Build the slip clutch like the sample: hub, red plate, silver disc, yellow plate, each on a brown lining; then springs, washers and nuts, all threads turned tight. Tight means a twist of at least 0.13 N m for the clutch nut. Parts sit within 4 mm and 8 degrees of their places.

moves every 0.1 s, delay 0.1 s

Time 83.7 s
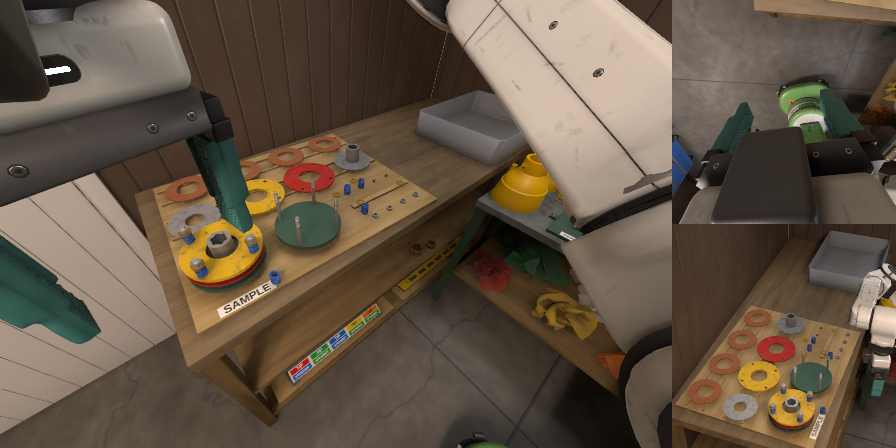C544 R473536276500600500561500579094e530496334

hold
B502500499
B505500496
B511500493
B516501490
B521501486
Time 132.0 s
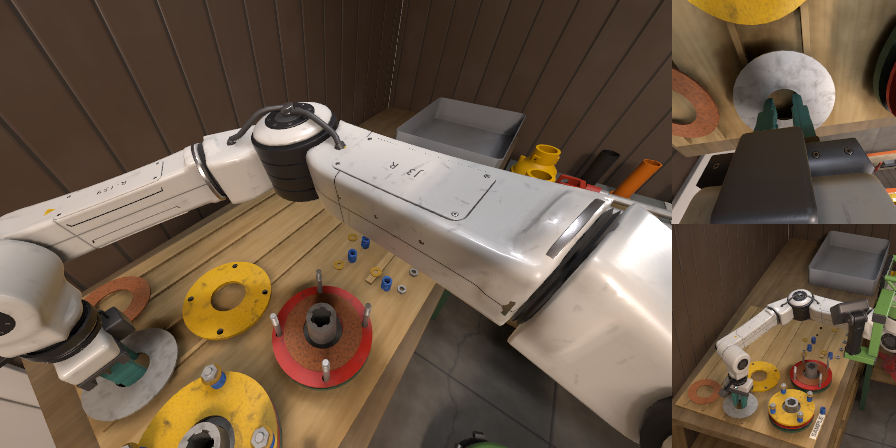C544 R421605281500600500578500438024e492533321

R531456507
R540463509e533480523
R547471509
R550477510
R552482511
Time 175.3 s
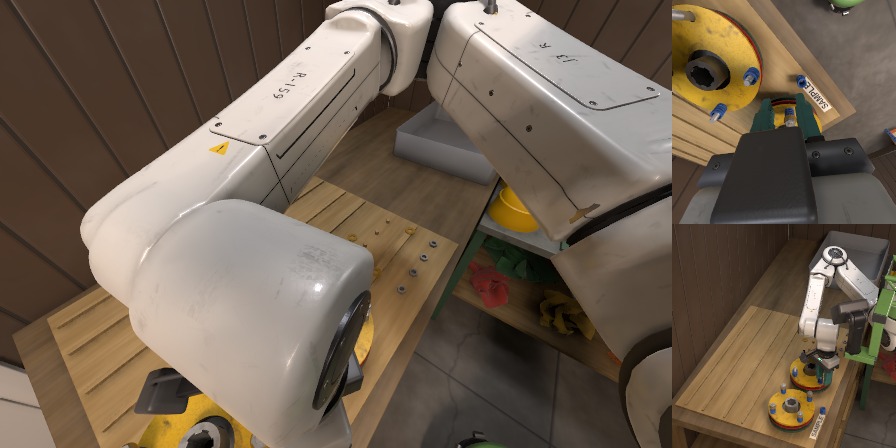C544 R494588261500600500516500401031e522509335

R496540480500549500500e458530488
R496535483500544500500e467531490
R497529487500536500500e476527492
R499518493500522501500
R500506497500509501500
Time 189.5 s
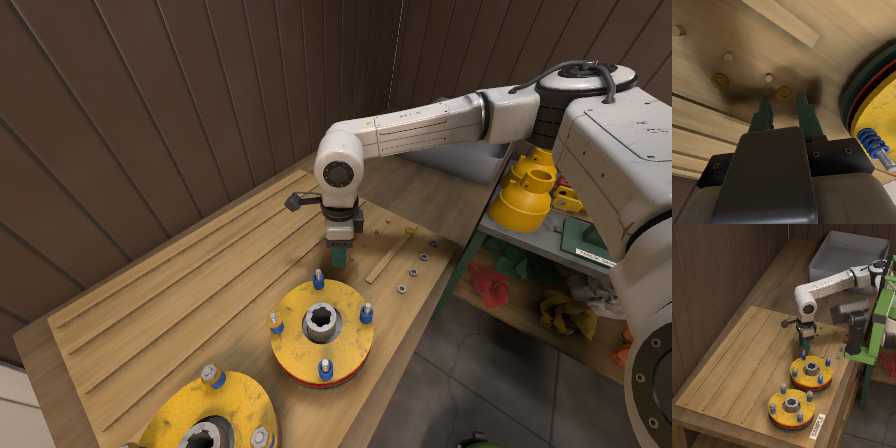C544 R502610337500600500503500400035e582531339

hold
R500500499
R500508499
R501516499
R501517499
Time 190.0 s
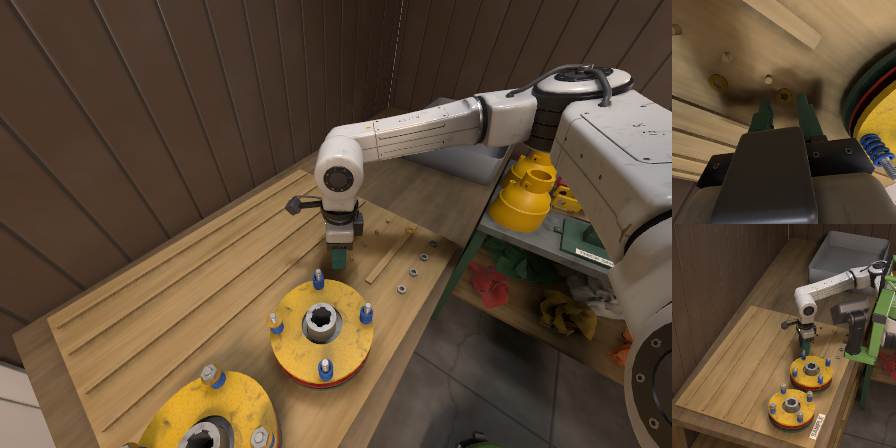C544 R502613336500600500503500400035e582533339

R500513500
R500507500
hold
hold
R500499500500500500497
hold
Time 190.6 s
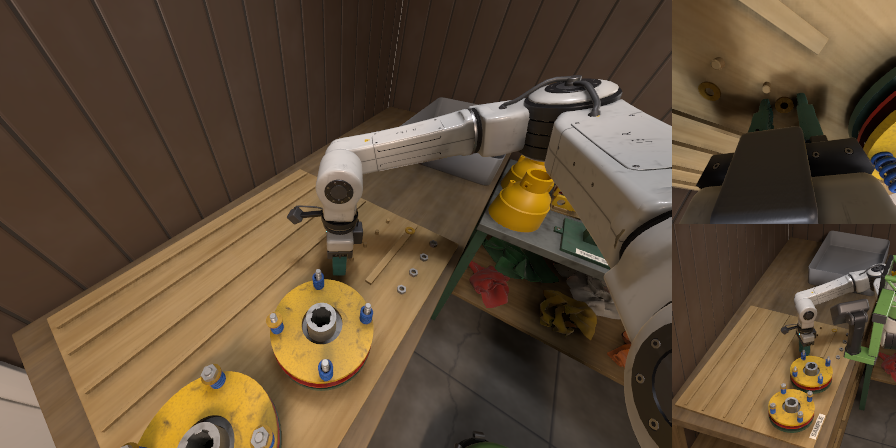C544 R502617336500600500503500400035e582535339

hold
R500500500
R500500500500500500497
hold
R500500500500500500497
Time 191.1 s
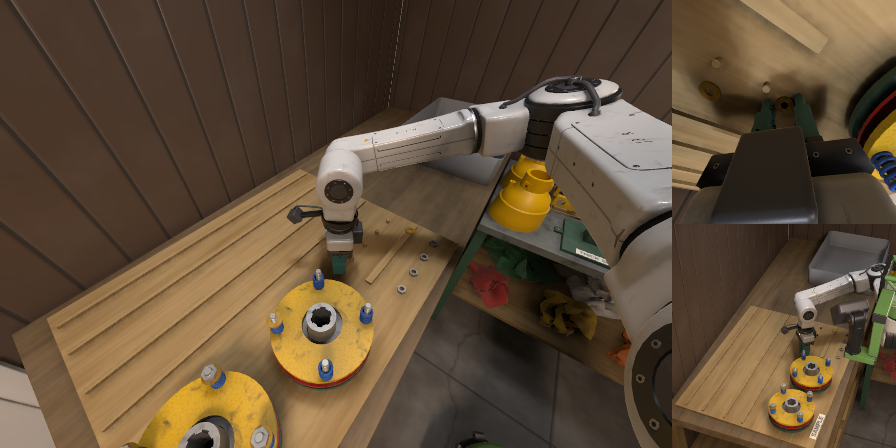C544 R502617336500600500503500400029e582535339

hold
R500500500500500500497
hold
R500499500500500500497
hold
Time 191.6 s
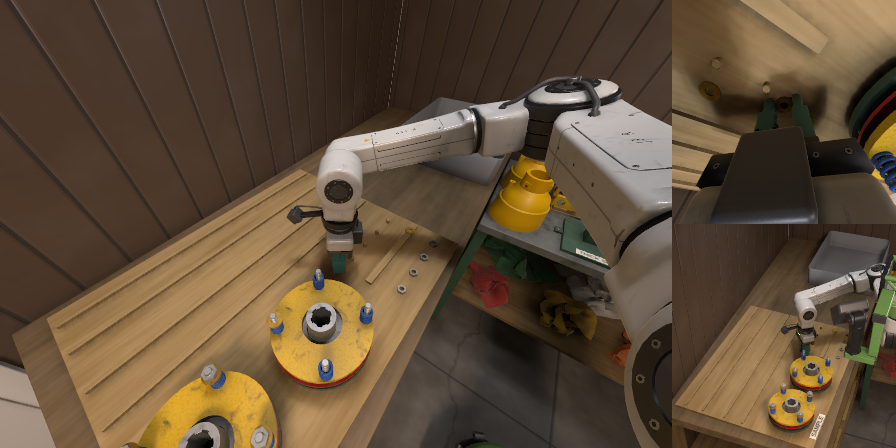C544 R502617336500600500503500400023e582535339

hold
hold
R500486499
R499472497
R498461492
R496457486e499477500
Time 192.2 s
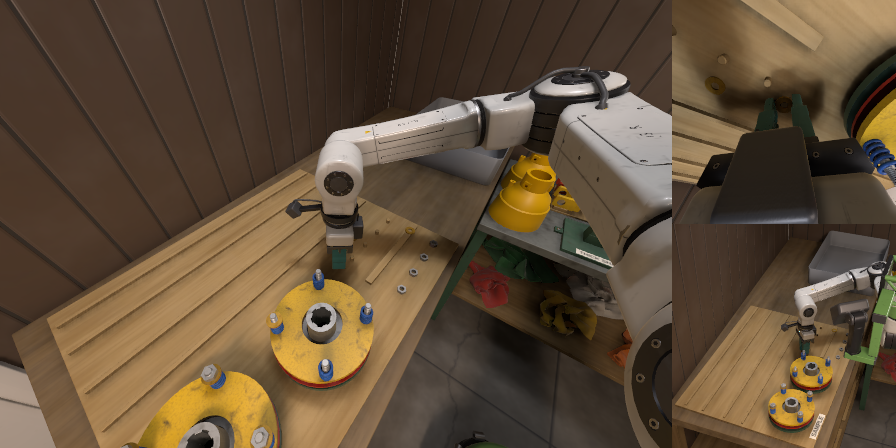C544 R502607335500600500503500400023e582529339

R493456479e496478500
R491460473
R490466466500500500500
R489469464
R489481467
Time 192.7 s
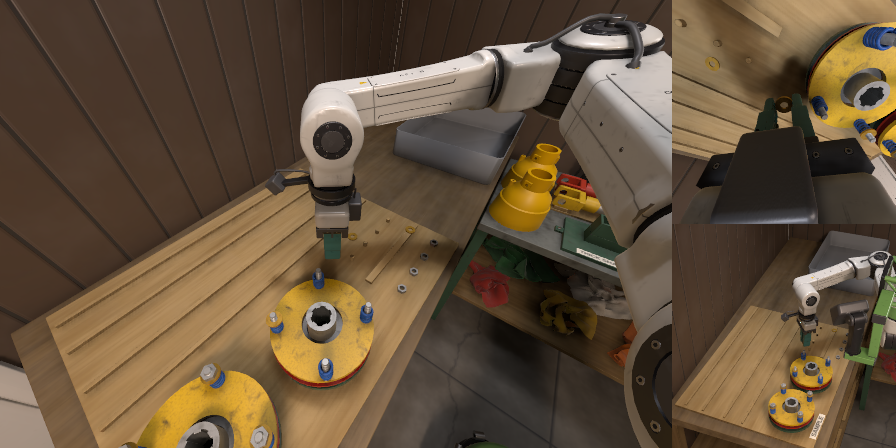C544 R498588322500600500503500400023e577517339

R491489474
R495496485
R499499494
R500500499
hold
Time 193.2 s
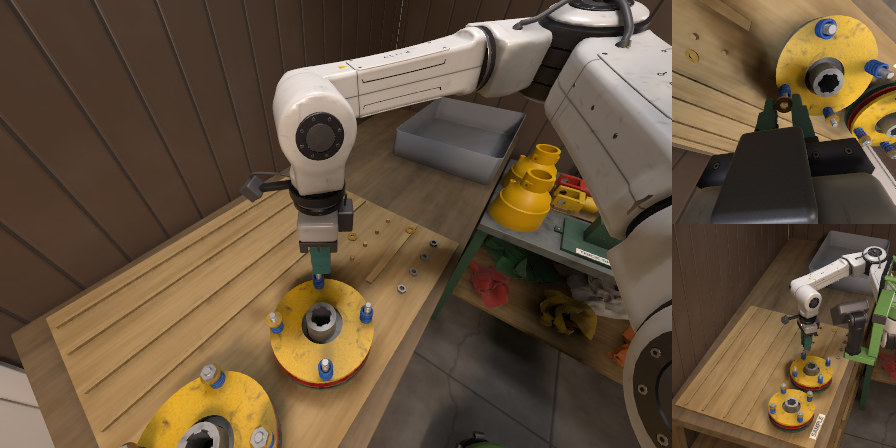C544 R495584313500600500503500400023e572515340

hold
hold
R496507500
R493515500
R494515500
R498510500
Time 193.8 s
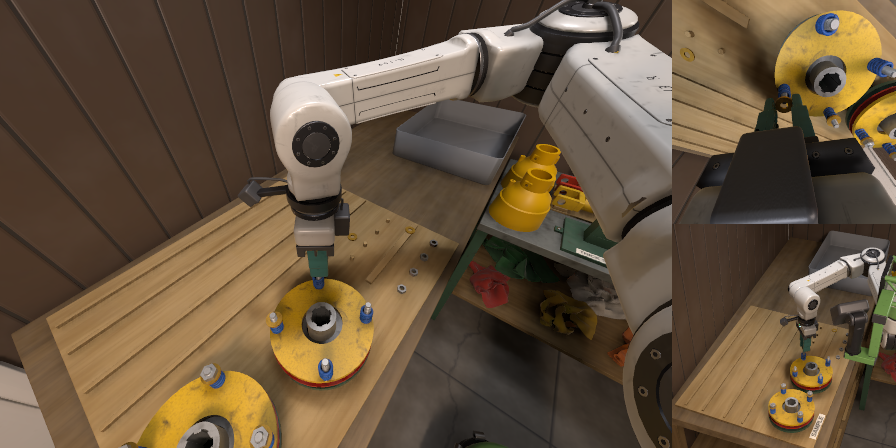C544 R493588313500600500503500400023e570518341

R500509500
R501511500
R500508500
R500503500500500500509
hold
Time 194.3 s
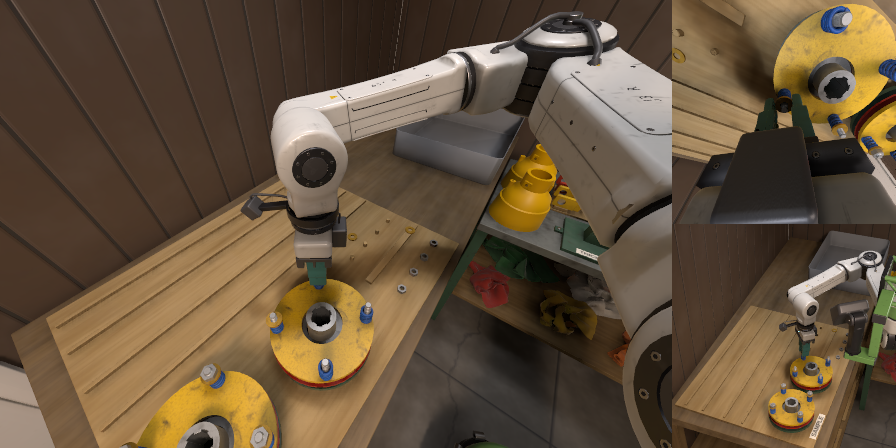C544 R493592313500600500503500400023e569520342

hold
hold
hold
hold
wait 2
R502486504
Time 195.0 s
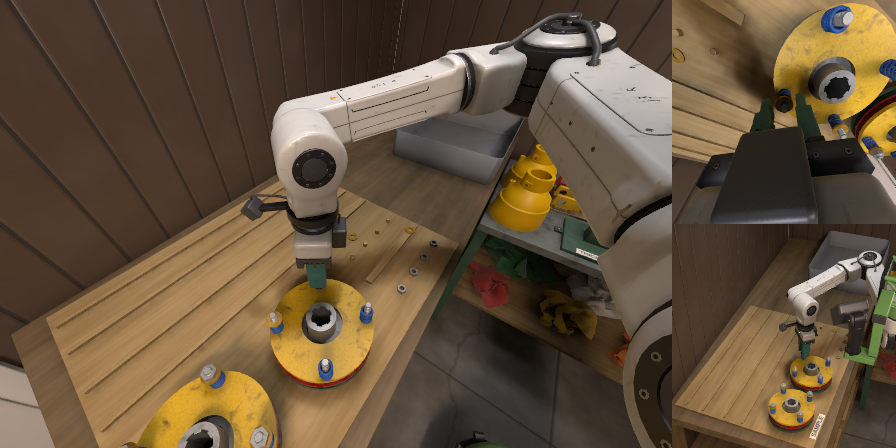C544 R493593313500600500503500400032e569520342

R504474511500500500503
R510482526500501500500
R516501540
R519515546500501500500
R519521546500501500500
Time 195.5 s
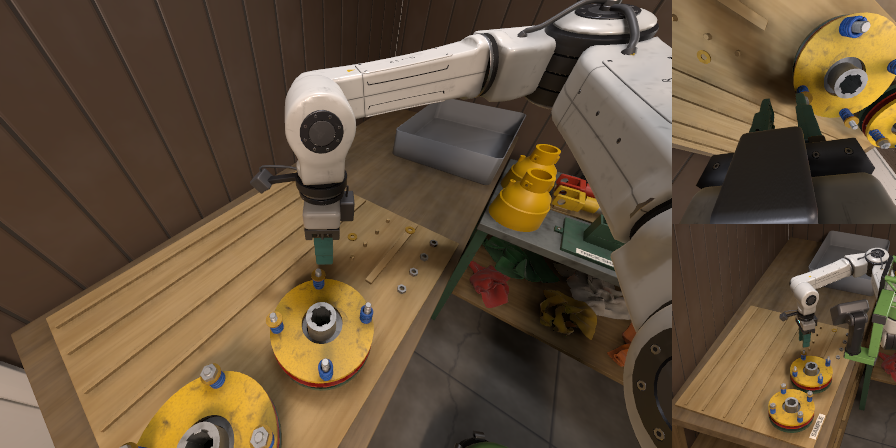C544 R498588326500600500502500400035e580519339

R518526544500501500500
R518528544500502500500
R517530542
R516529541501501500500
R514526535501501500500
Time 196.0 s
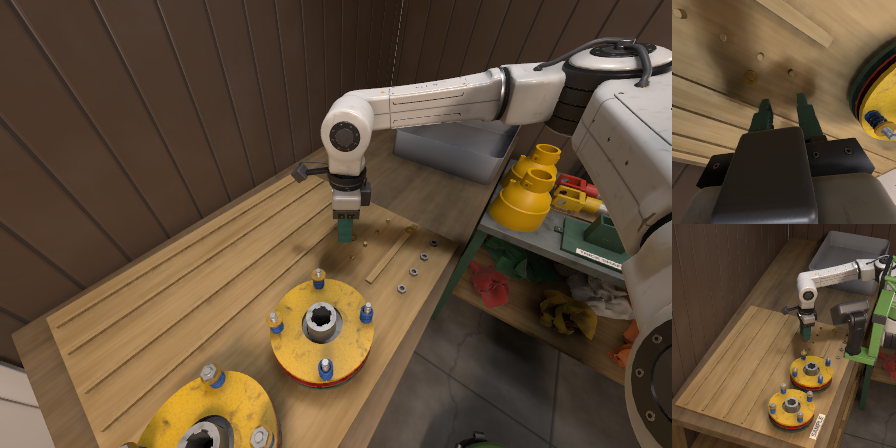C544 R508604351500600499499499400035e587528337

R511521528
R506512515
R503504505
hold
R500499500
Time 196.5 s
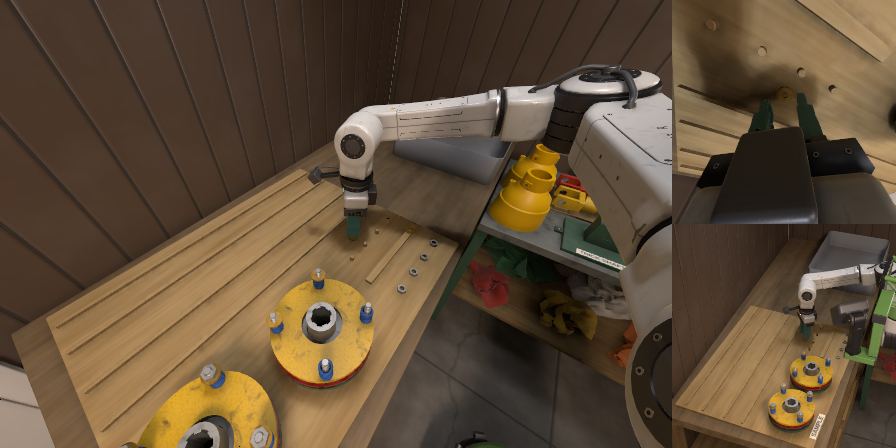C544 R511610359500600500498500400035e588532337

R499500500500501500500
R500508499500503500500
R501516498500504500500
R500517499
R500513499500501500500
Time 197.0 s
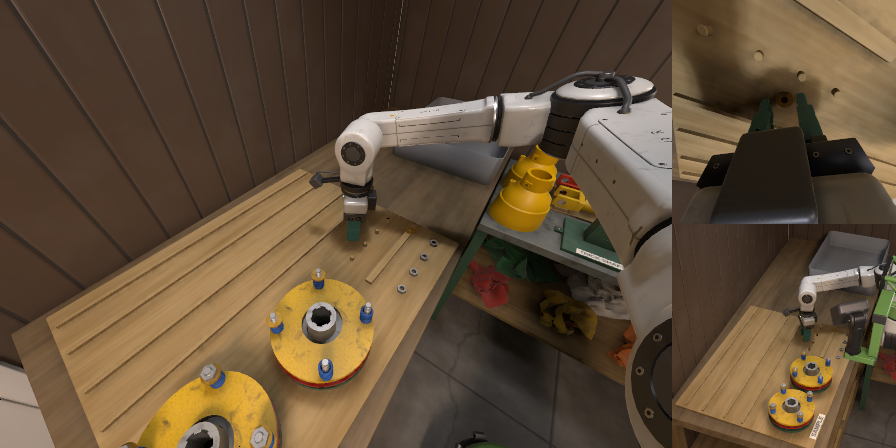C544 R511615358500600500494500400035e588534337

R500507500
hold
hold
R500499500500500500497
hold
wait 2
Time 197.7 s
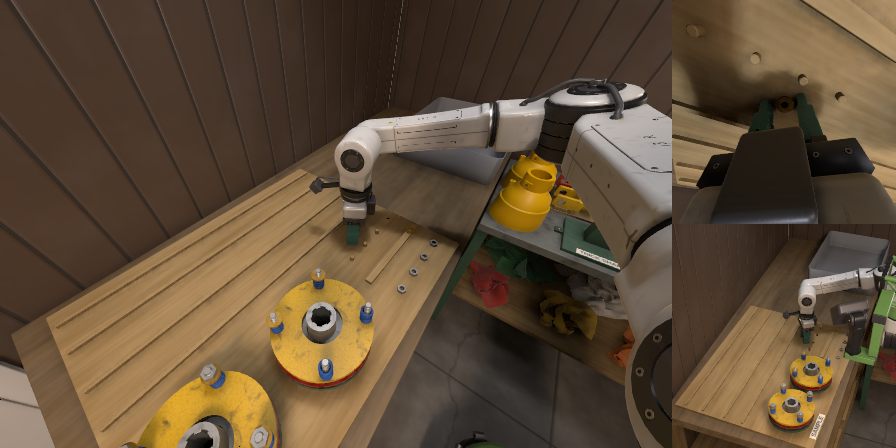C544 R511616358500600500494500400032e588535337

R500500499500500500497
hold
R500500500500500500497
hold
R500500500500500500497
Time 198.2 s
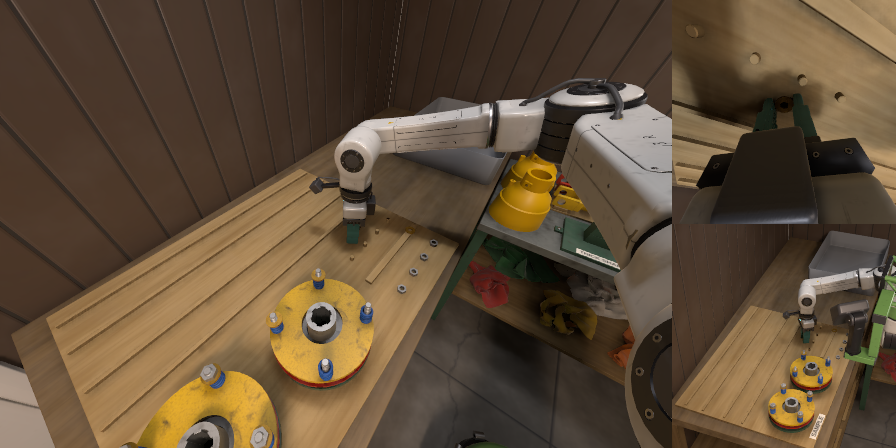C544 R511616358500600500494500400024e588535337

hold
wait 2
R499487494
R498475486e506489498
R497470473e507484498
R494474461
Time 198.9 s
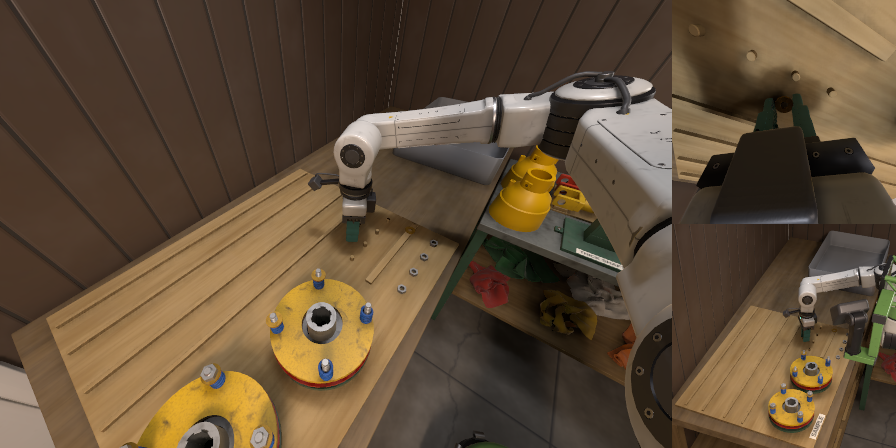C544 R510608352500600500494500400024e589531336

R493477454
R493478453
R493481452
R493483451
R493484451
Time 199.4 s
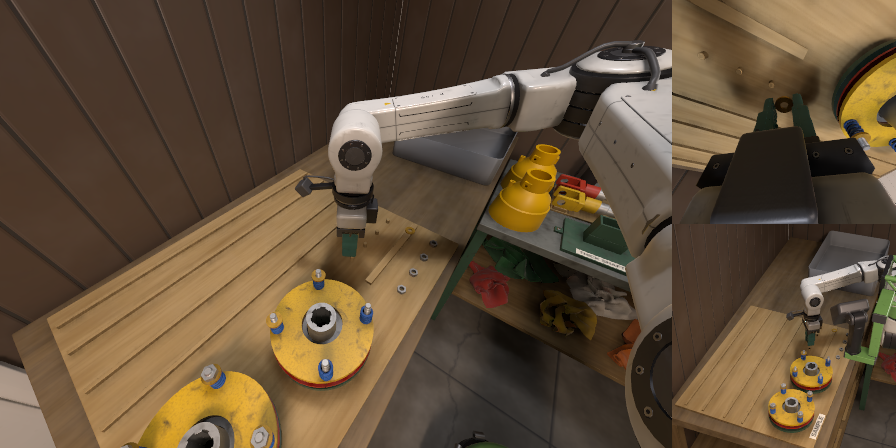C544 R507598328500600500494500400024e587524337

R492485450
R492485450
R492485450500500500500e473494508
R493486450
R493487450
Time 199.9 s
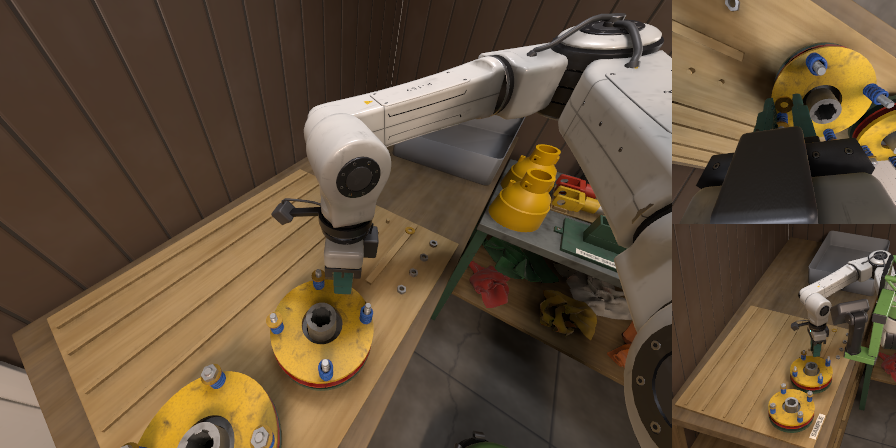C544 R503591304500600501494501400024e574519341

R492487450
R492488451
R494490458
R496492467
R497496481
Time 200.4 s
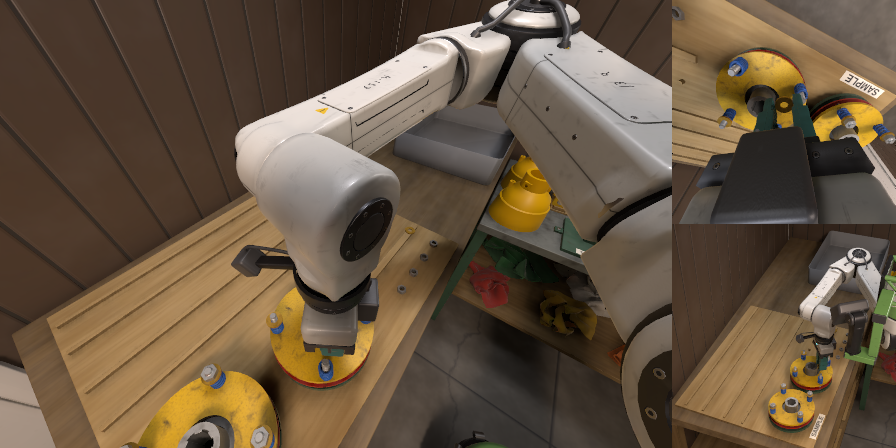C544 R500585280500600501494501400024e550514342

hold
R500500500
hold
R499501500
R496507500
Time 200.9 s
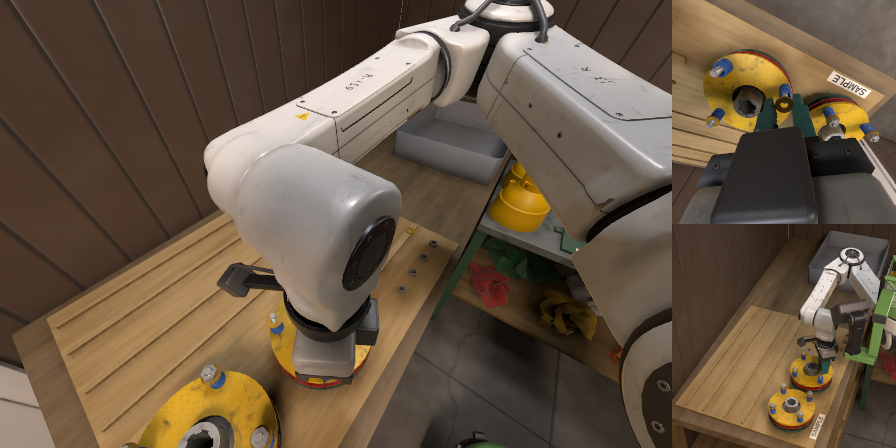C544 R499584277500600500494500400024e548514342

R494513501
R495513501
R499510500
R500510500
R500512500
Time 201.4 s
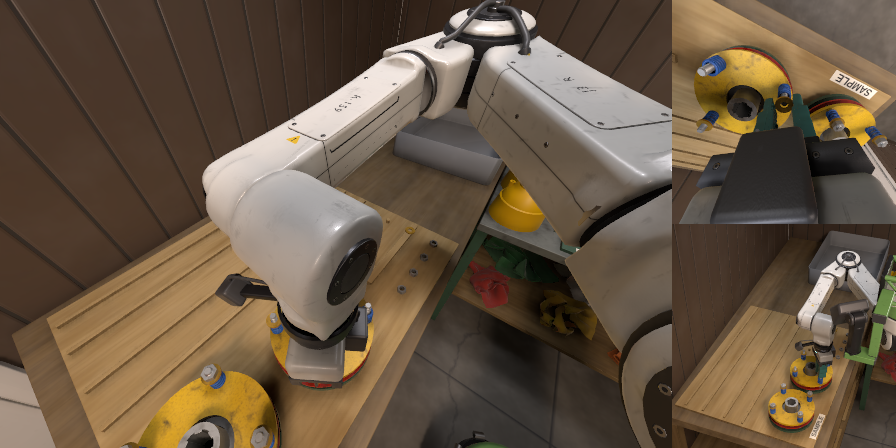C544 R497591277500600500494500400024e545518342

R500508500
R501503499500500500508
hold
R500499500
hold
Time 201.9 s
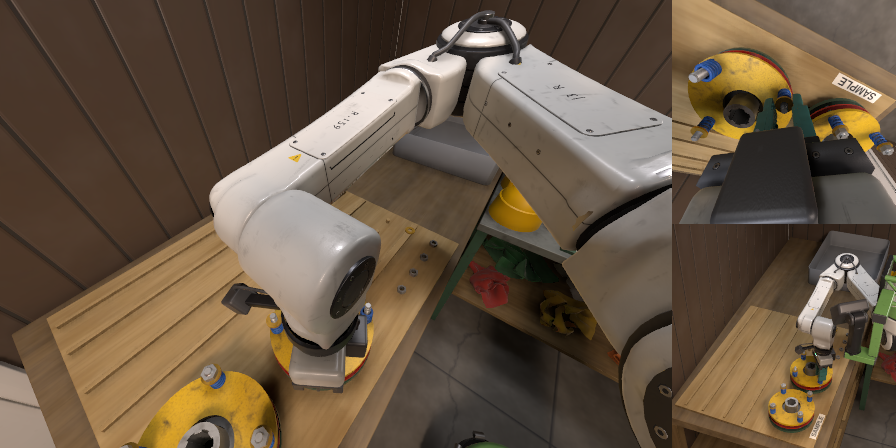C544 R497593277500600500494500400024e545520343

hold
hold
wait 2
R503486505
R507474512
R516476527
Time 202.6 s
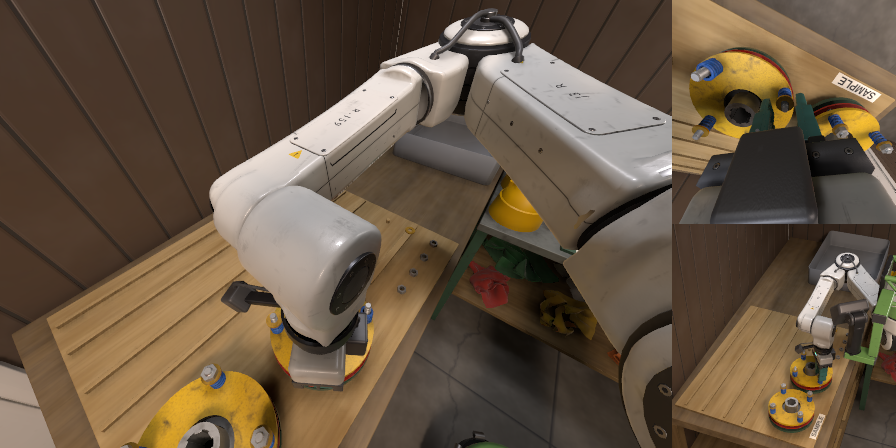C544 R498589278500600500494500400032e550516342

R524487540
R529496547
R529502547
R528506547
R528507547
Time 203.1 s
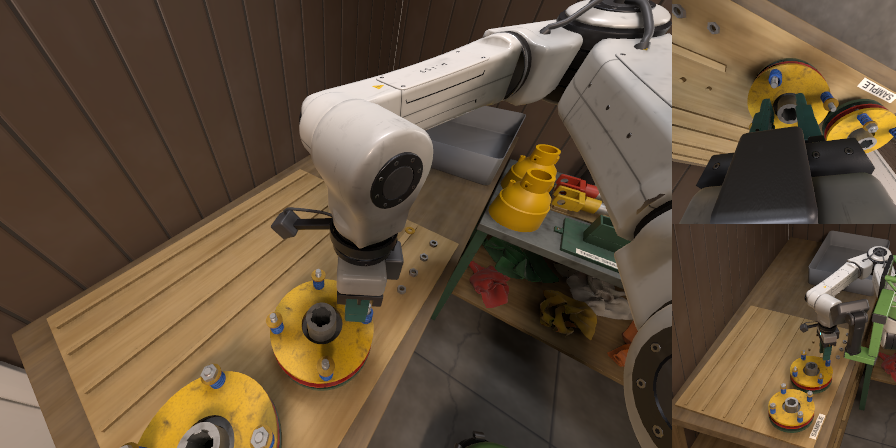C544 R512585302500600500494500400032e587516336

R528509547
R529510547
R529511547
R528512547
R527514546
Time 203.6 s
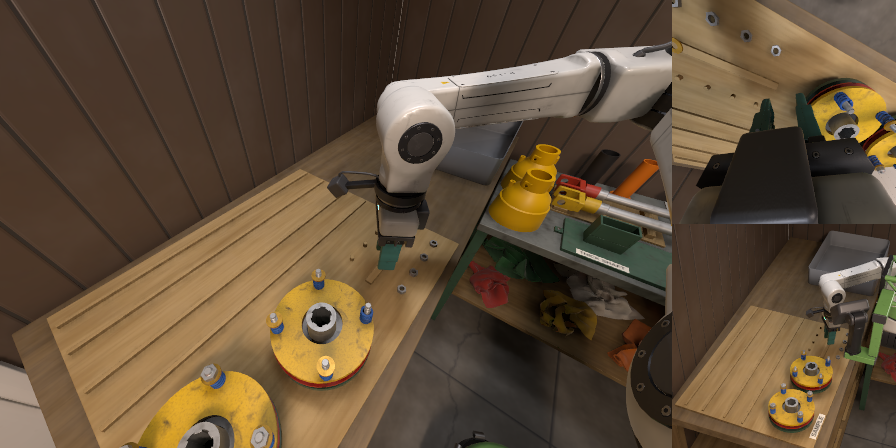C544 R526590325500600500494500400032e609521325

R527515546
R527516545
R527517545
R527518545e508516494
R526520543
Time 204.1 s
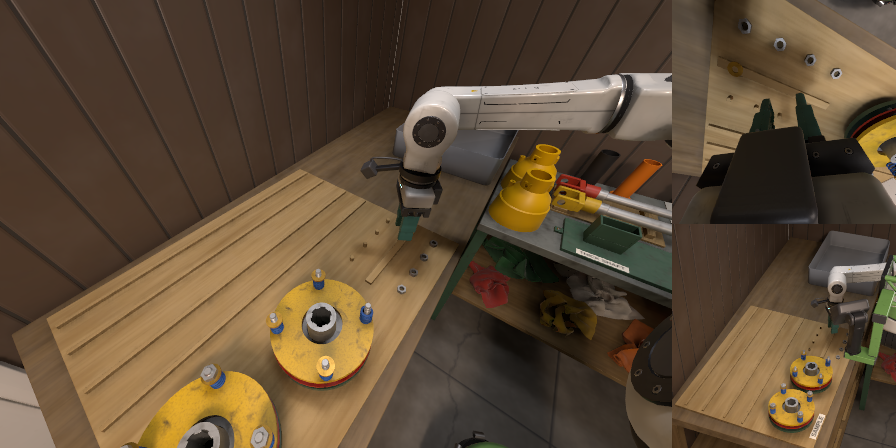C544 R542600351500600500494500400032e616528319

R521522535
R515521525
R507512514
R503504505
hold
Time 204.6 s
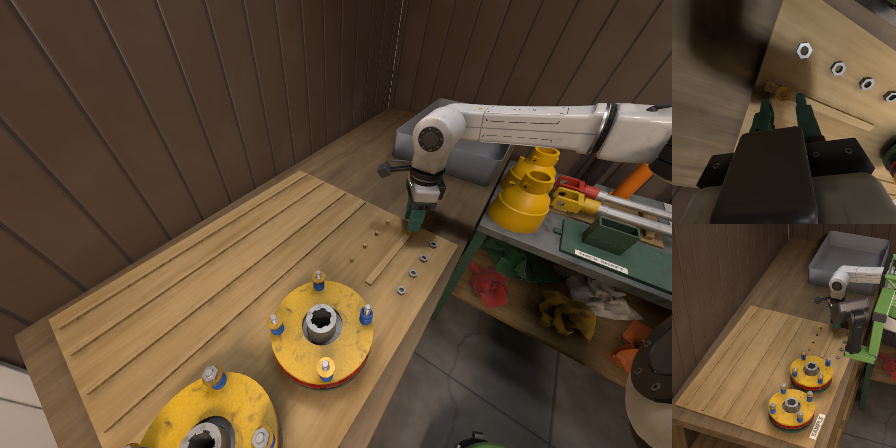C544 R547608362500600500495500400032e616533319

hold
R500508499
R500516498
R500518498
R500513499
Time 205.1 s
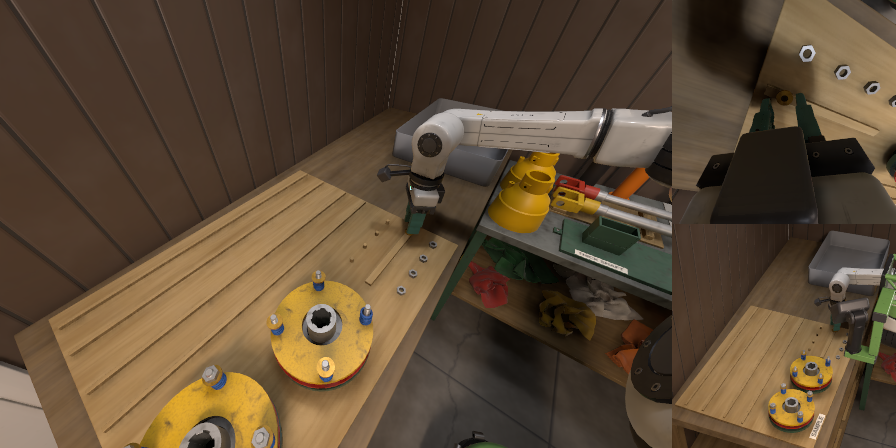C544 R548613362500600500495500400032e615536319

R500507500
R500502500
hold
R500500500500500500497
hold
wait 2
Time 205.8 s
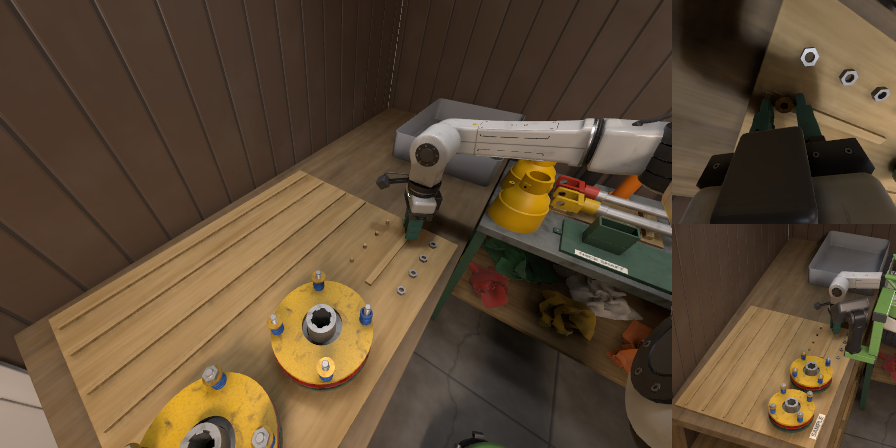C544 R548615362500600500495500400031e615537319

R500499500500500500497
hold
R500499500500500500497
hold
R500500499500500500497
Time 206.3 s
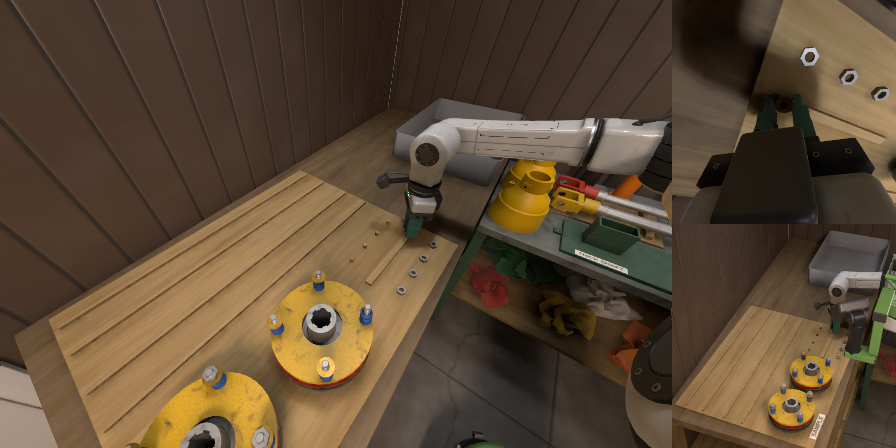C544 R548615362500600500495500400024e615537319

hold
hold
hold
R498487495
R494474488
R487469476
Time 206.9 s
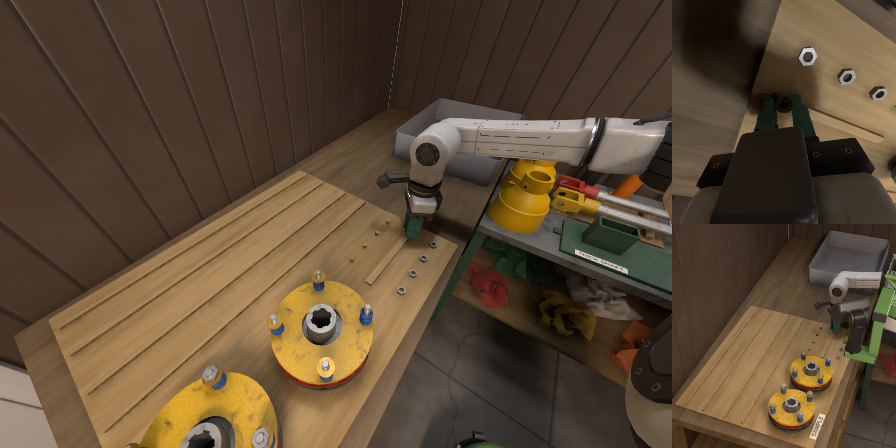C544 R547612360500600500495500400024e616534318

R481472465
R478476458
R478479456
R477481455
R477482455
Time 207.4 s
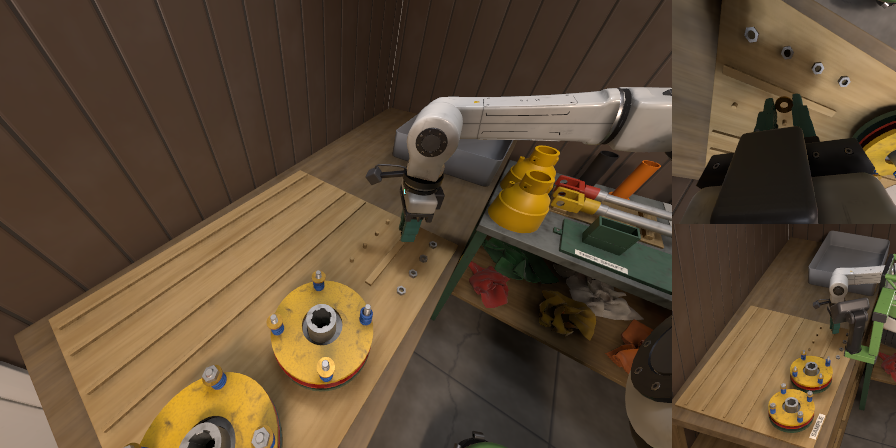C544 R536598338500600500495501400024e615525319

R477484455e489495510
R476485455e482495514
R476485454
R476485454
R477487454
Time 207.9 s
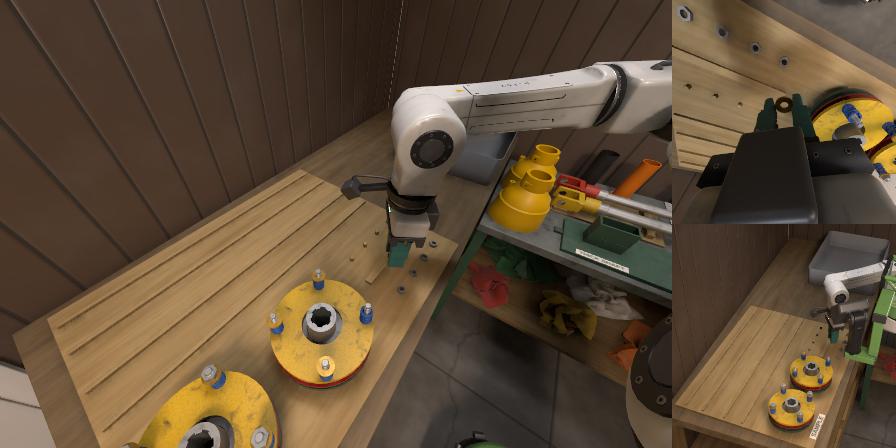C544 R525590317500600501494501400024e605521327

R477487455
R480489462
R484492470
R491495483
R497498493
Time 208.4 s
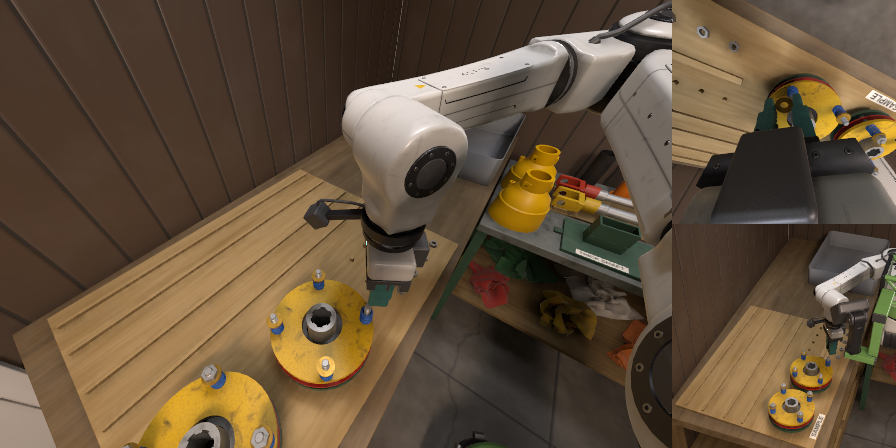C544 R515585298500600500494500400024e587516336

hold
hold
hold
hold
R496508501
R493515501
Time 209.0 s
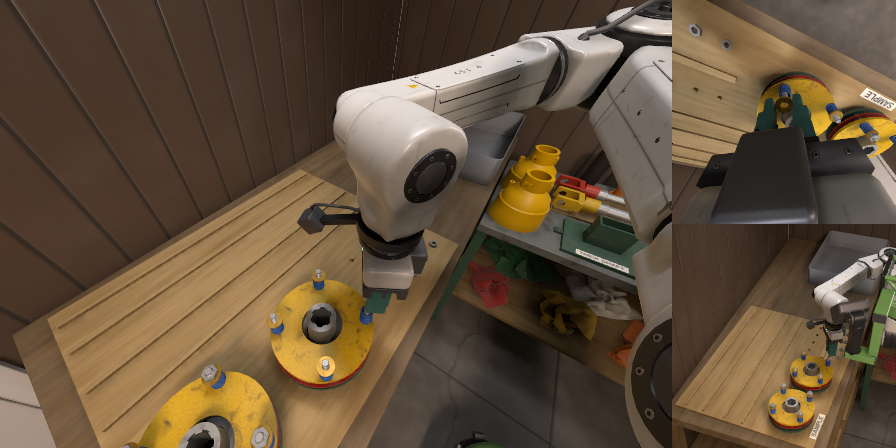C544 R514587297500600500494500400024e586517337

R495514500
R499510500
R500510500
R500512499
R500508500
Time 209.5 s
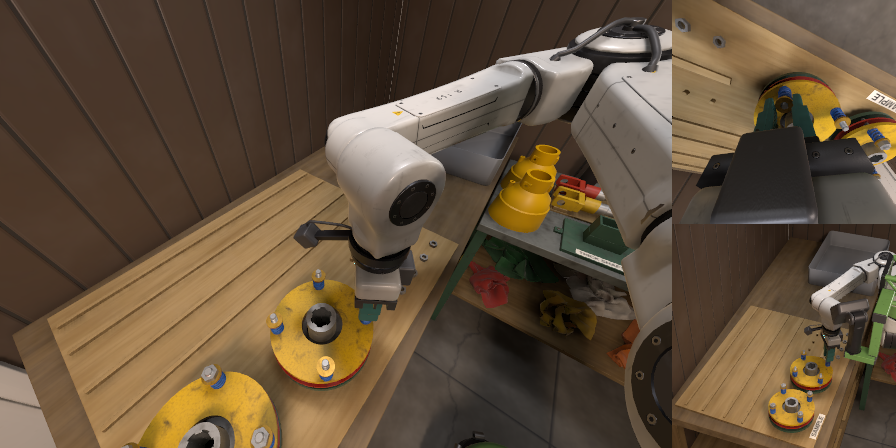C544 R513593297500600500494500400024e584522338

R500502500500500501508
hold
R500500500500500500500
R500500500
hold
